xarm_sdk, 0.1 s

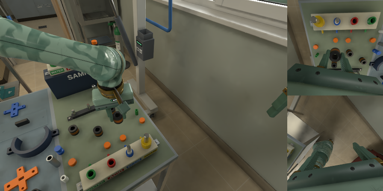R 405 -369 1079, 0 0 -100, -1 -100 0, 110. L 429 120 978, 0 0 -100, -35 94 0, 32. Base. Head 5 45. Camera 152 7 1364, 70 6 -71, 9 -100 0
right.set_servo_cartesian([405.2, -369.2, 1078.7, 179.9, 0.2, -0.3])
right.set_gripper_position(850)
left.set_servo_cartesian([429.4, 120.2, 977.6, 179.9, 0.3, -159.3])
left.set_gripper_position(250)
base.move(0.0, 0.0, 0.0)
head.move(5.0, 45.0)

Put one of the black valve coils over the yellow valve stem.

right.set_servo_cartesian([405.2, -369.4, 1078.8, 180.0, 0.1, -0.3])
left.set_servo_cartesian([408.3, 73.6, 986.1, 179.7, -0.1, -163.8])
left.set_gripper_position(166)
base.move(-0.1, 0.0, 0.0)
